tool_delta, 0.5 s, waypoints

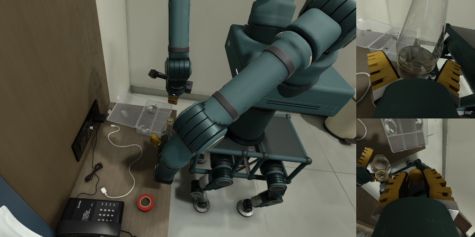R 49 502 626, 4 89 46, 14 -46 87, 26. L 43 694 569, 5 17 98, 100 0 -5, 87. Camera 788, 9 71 70, 99 -12 0

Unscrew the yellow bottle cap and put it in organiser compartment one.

R534559663526524525478 L500500500500500500499
